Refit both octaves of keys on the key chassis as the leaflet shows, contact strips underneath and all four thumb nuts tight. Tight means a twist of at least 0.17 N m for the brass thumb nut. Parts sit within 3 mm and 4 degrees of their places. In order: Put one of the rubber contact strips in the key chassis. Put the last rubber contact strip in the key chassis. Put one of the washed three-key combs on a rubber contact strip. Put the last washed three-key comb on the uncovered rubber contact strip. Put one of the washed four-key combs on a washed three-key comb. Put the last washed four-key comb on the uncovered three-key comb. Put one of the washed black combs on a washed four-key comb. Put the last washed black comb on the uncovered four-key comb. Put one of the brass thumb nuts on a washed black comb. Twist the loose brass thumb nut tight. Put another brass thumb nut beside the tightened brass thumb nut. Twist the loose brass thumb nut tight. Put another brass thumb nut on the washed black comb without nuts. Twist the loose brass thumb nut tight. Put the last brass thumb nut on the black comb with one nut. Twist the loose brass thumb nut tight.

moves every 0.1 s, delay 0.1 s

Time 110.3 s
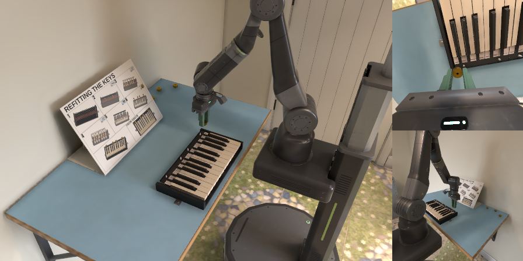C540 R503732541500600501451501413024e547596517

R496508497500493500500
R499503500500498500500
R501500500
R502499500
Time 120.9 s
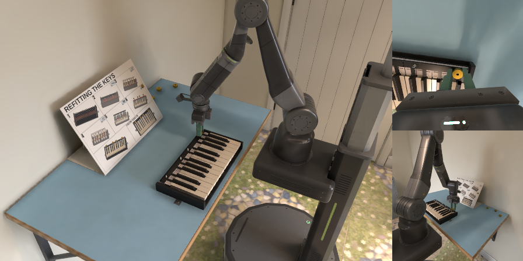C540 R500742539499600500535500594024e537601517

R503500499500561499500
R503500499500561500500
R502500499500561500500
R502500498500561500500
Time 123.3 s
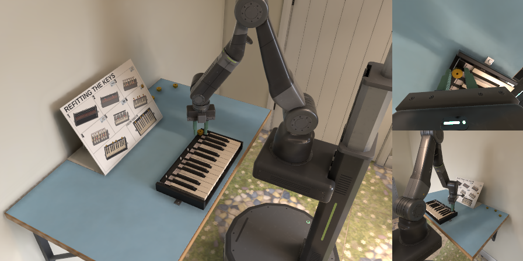C540 R500742538500600500598500520032e537601517

R501500500500444499500
R501500500500443500500
R501499500499443500500
R501499500500444500500
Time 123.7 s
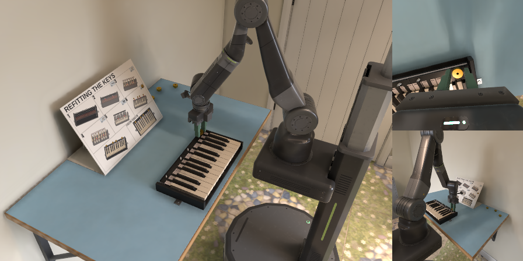C540 R501742538500600501551499586032e537601517

R500499500500444500500
R500499500500444500500
R501500500500444500500
R501500500500444500500
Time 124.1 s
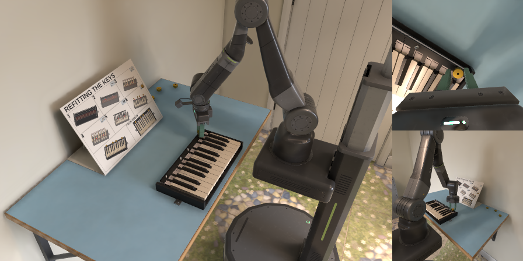C540 R500742538500600500471500596032e537601517

R501500500500444500500
R501499500500444500500
R501499500500444500500
R501499500500444500500
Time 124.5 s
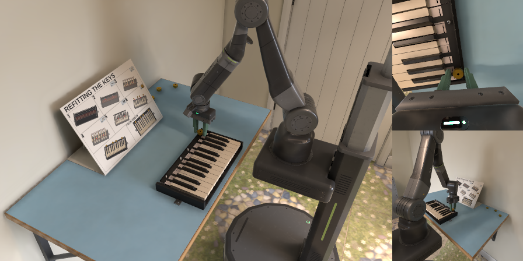C540 R500742538500600500410500543032e537601517

R501500500500444500500
R501500500500444500500
R501500500500444500500
R500499500499447500469
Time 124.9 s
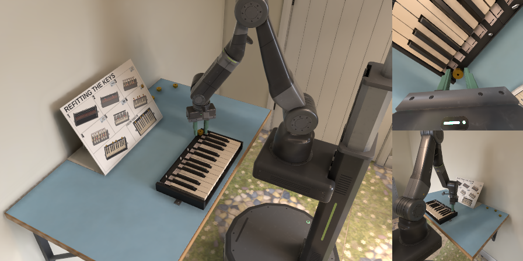C540 R501742538500600500407500463032e537601517

R500499500499466500500
hold
hold
hold
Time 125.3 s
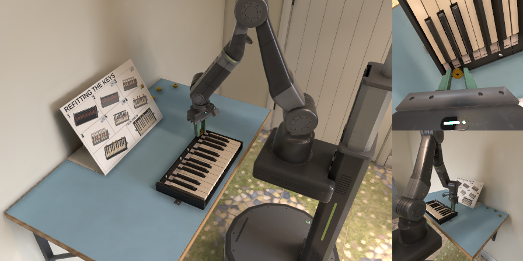C540 R500742538500600499429500429023e537601518

hold
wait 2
R501500500501525500500
R501500500501550500500
R501500500500560500500
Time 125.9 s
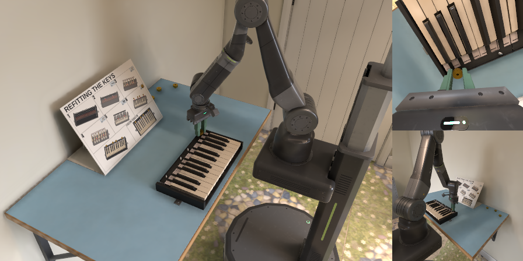C540 R500742538500600500420500440023e537601518

R501500500500560500500
R501500500501561500500
R502500500501561500500
R502500500500561500500
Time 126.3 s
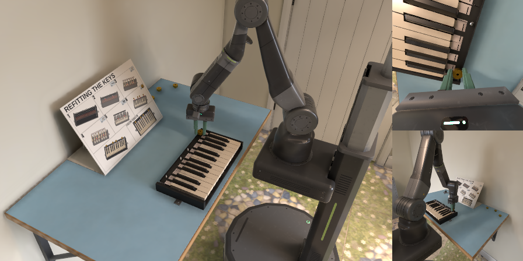C540 R500742538500600500403500524023e537601517

R502500500500561500500
R502500500500561500500
R502500500500561500500
R503500500500561500500
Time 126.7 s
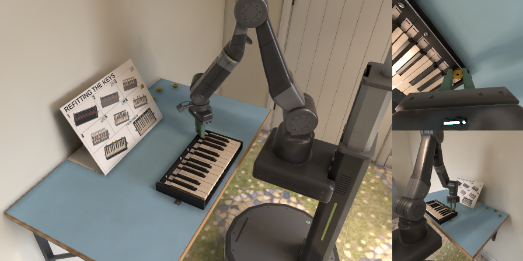C540 R500742538500600500458500591023e537601517

R503500500500561500500
R503500499500561500500
R503500499500561500500
R503500499500561500500
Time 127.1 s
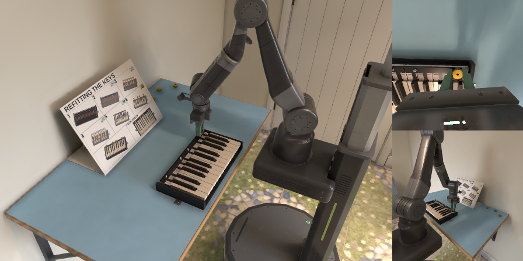C540 R500742539500600500545500589023e537601518

R503500499500561500500
R502500499500561500500
R502500498500561500500
R502500498500561500500
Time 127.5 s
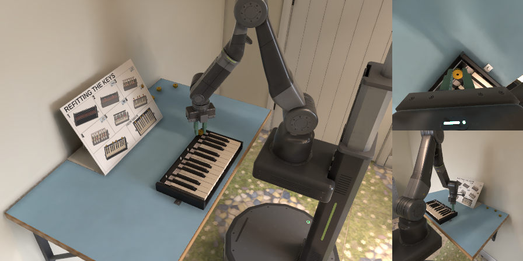C540 R500742539500600500598500520023e537601518

R502500498500561500500
R502500498500561500500
R501500498500561500500
R501500498500561500500
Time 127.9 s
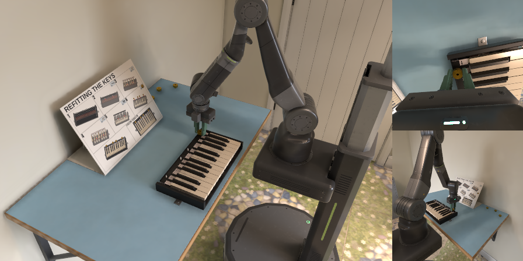C540 R500742539500600500577500436023e537601518

R501500499500557500514
R501500499500536500509
R501500499500514500500
hold
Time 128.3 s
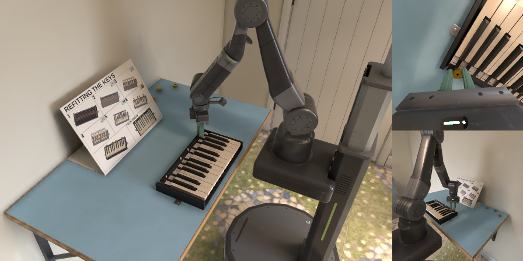C540 R500742538500600500513500401023e537601518

hold
hold
R500500500500495500500
R500500500500476500500
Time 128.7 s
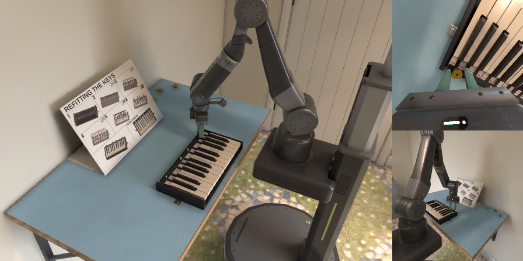C540 R501742538500600500510500401032e537601518

R501499500500455500500
R501499500500444500500
R501499500500442500500
R501500500499442500500
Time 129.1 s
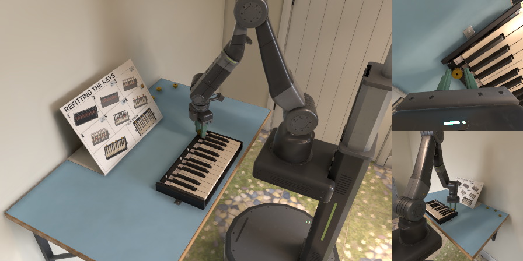C540 R500742538500600500561500421032e536601517

R501500500499442500500
R501500500500442500500
R501499500500442500500
R501499500500442500500
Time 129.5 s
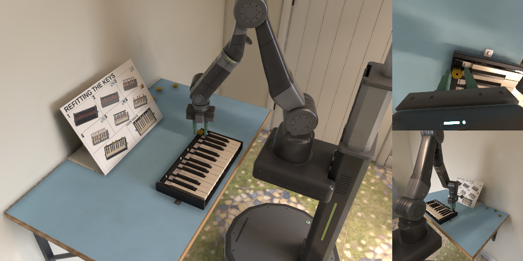C540 R501743538500600500600500494032e536601518

R500499500500442500500
R500500500500442500500
R501500500500442500500
R501500500500442500500
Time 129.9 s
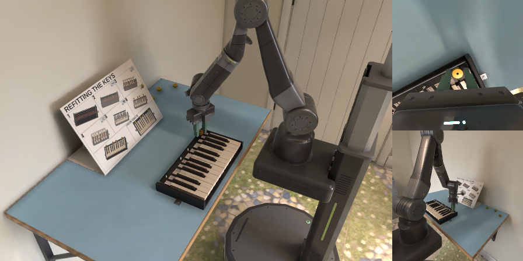C540 R500743538500600501570499572032e536601517

R501499500500442500500
R501499500500442500500
R501499500500442500500
R501500500500442500500
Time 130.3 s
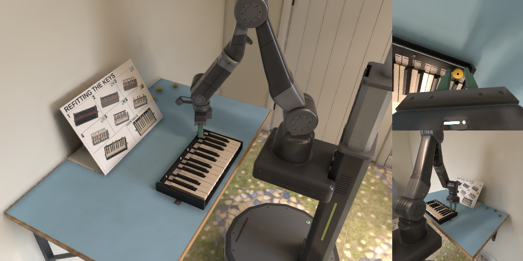C540 R500742538500600501492499600032e537601517

R501500500500442500500
R501499500500442500500
R501499500500442500500
R501499500500442500500
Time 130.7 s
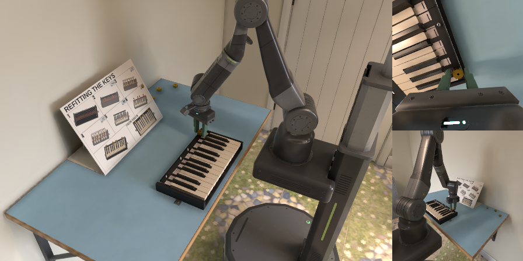C540 R500743538499600500419499559032e537601517

R500500500500446500469
R500500500500466500500
R501500500500487500500
hold
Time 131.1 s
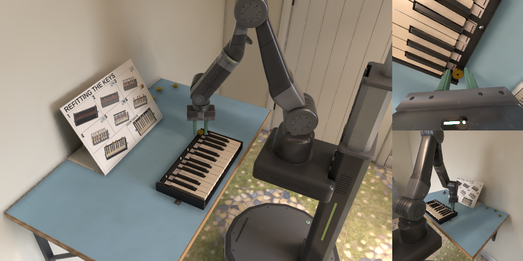C540 R500743538500600500400500492032e536601518

hold
hold
hold
hold
R501499500500523500500
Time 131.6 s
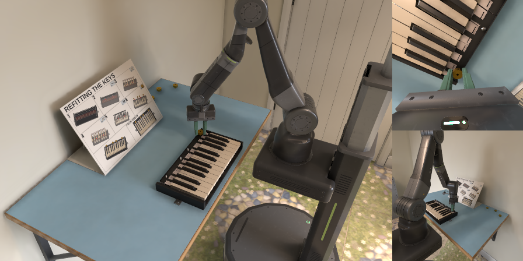C540 R500743538499600500401499489023e536601518

R501499500500546500500
R502499500500555500500
R502499500500555500500
R502499500500556500500
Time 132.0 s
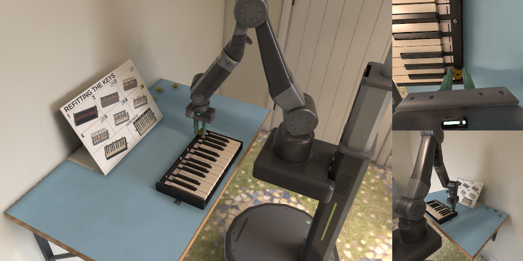C540 R500743538499600500414499550023e536601518

R502499500500556500500
R502499500500556500500
R502499500500556500500
R502499500500556500500
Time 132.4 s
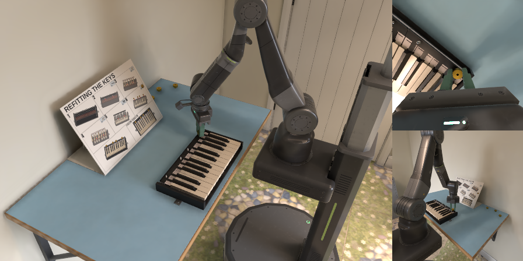C540 R500743538500600500478500598023e536601517

R502499499500555500500
R502499499500555500500
R502499499500554500500
R502499499500543500500
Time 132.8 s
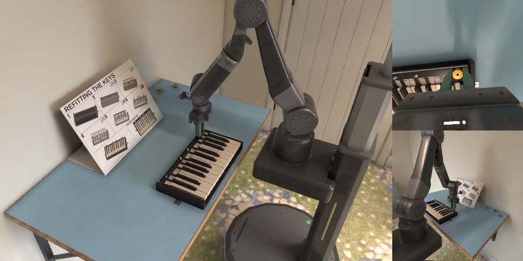C540 R500743539500600500556500583023e536601518

R502499499500530500500
R502499499500520500500
R502499499500515500500
R502499499500510500500
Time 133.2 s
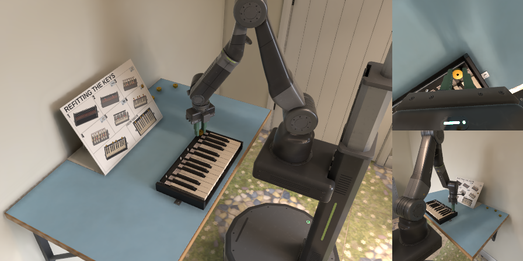C540 R500743539500600500585500553023e536601518

R502499499500507500500
hold
hold
R502499499500519500500
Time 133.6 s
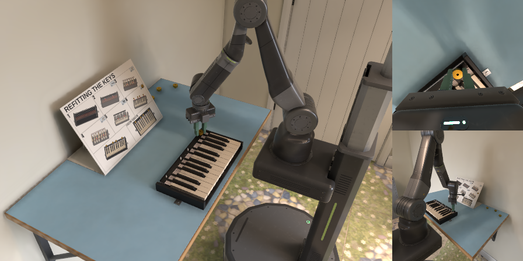C540 R500743539500600500589500546023e536601518

R502499499500535500500
R502499498500534500500
R502499499500526500500
R502499499499517500500
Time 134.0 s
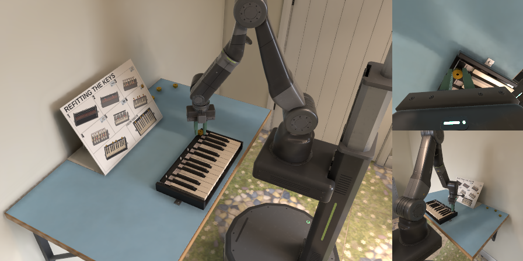C540 R500743538500600500600500508023e536601517

R502499499499510500500
R502499500500505500500
hold
hold
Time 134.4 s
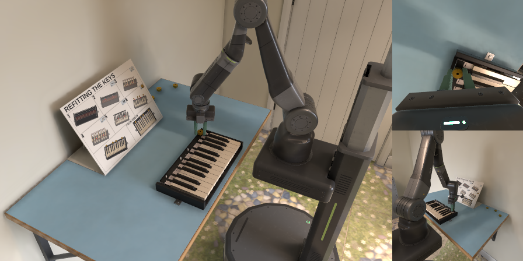C540 R500743538500600500600500496024e536601518

R502499500500501499515
R502499500500501499508
hold
R502500500500500500500
hold
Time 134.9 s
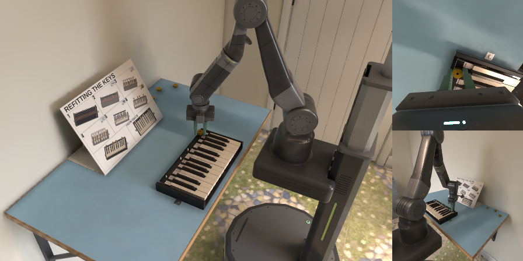C540 R500743538501600500600499495034e536601518

hold
R500499500
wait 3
R501492500
R500483502
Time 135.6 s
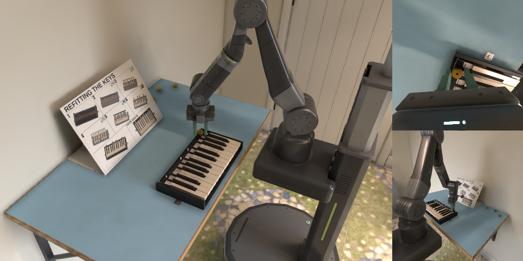C540 R500743538501600500600499495032e536601518

R498475510500498500500
R495473521500495500514
R490479536500491500500
R486488548500488500500
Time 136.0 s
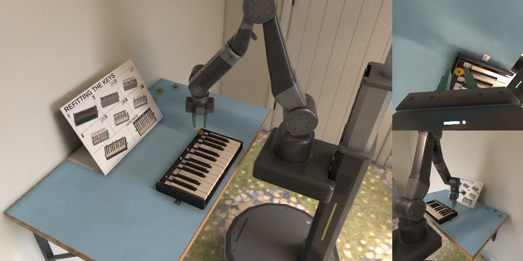C540 R499734543500600500600500498032e544598519

R483496555500487500500
R483499557500486500500
R483500557501486500500
R483500557501486500500
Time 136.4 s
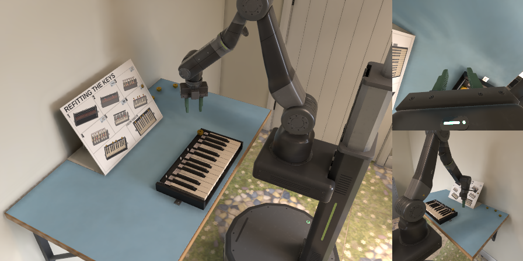C540 R492730565500600499599500517046e540601530

R484499557500487500500
R484499557500487500500
R483500557501486501500
R483500556501486501500
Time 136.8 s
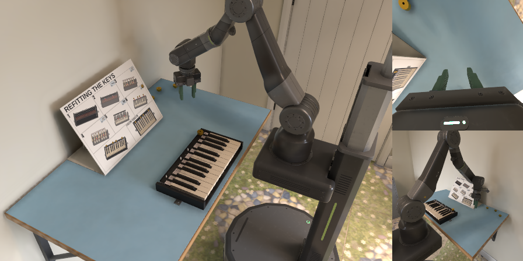C540 R485730589501600499593500537046e533608543

R483500556501486500500
R483499556501486500500
R483499556500487501500
R484500556500487501500
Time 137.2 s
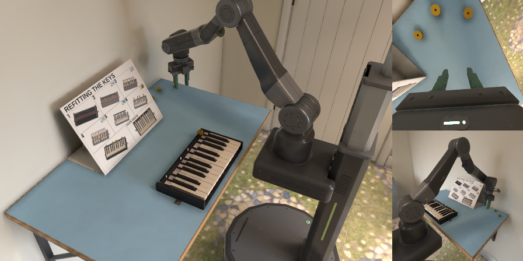C540 R477731614500600500583500555046e527619557

R484504555501487500500
R485510551501487500500
R488519539501490500500
R492525526501494501500
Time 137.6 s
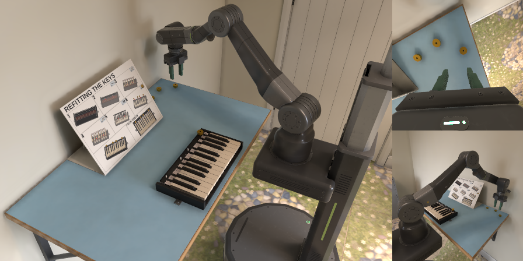C540 R470733637500600499571500570046e522635571

R496524512501497501500
R499519504
R500510500
R500503499500500500500
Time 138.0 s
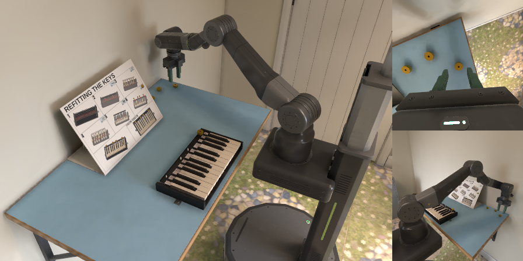C540 R468743645500600500566500575046e518646576

hold
hold
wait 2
R501499498
R501498497
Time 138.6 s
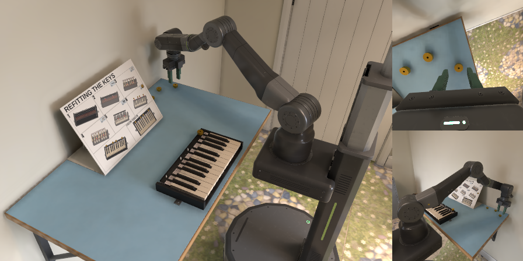C540 R468744645500600500566500575046e518647577

hold
hold
R500499499
hold
R500500499
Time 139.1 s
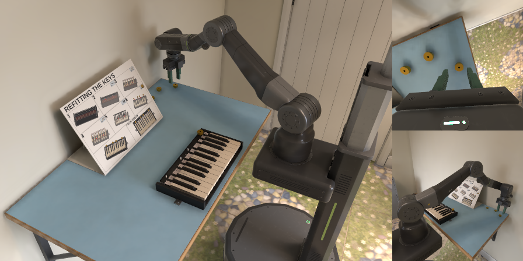C540 R468743645500600500566500575046e518646576

R501504500
R502508501
R503513501
R502516501
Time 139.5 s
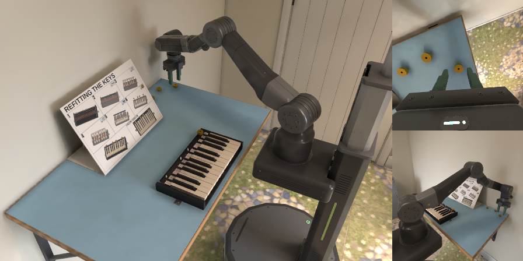C540 R468746645500600500567500575046e518648577

R501515500
R501511499
R501505499
hold
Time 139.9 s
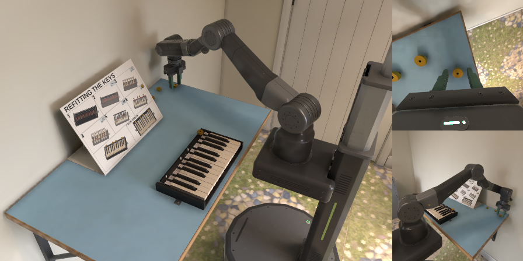C540 R469752645500600500567500575046e517651578

R500499499
R500499499500500500460
R500499499500500500460
R500499499500500500460
R501499499501500500467
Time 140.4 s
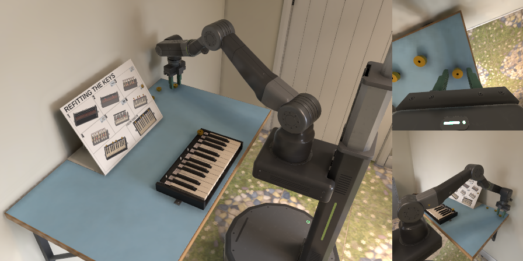C540 R468752645500600500567500575034e517651578

hold
R500499498500500500500
hold
R500499499
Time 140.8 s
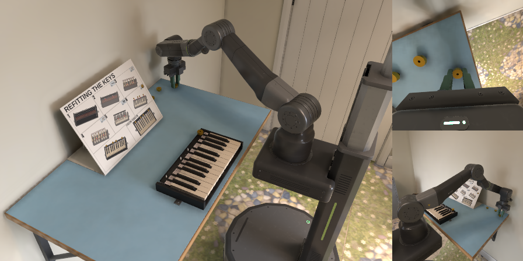C540 R469752645500600500567500575023e517651578

hold
hold
R501499499
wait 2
R501491499
R500482499
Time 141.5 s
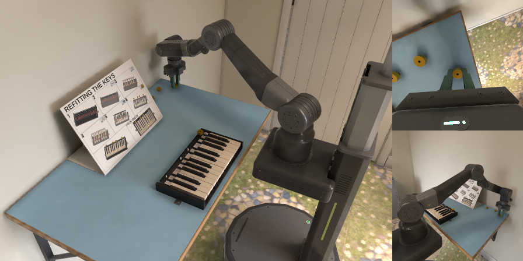C540 R469752645500600500567500575023e517651578

R500469499
R501461496500498500500
R503461486500489500500
R504468472500478500500
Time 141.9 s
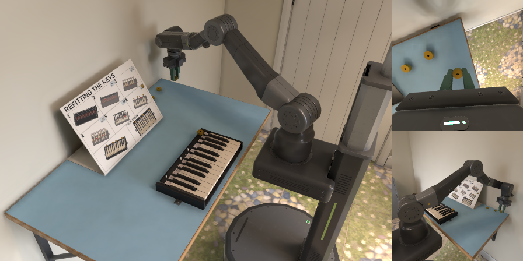C540 R469739645500600500564500577023e519645576

R506478457500466500500
R508487447500458500500
R509494442500453500500
R510498441500452499500
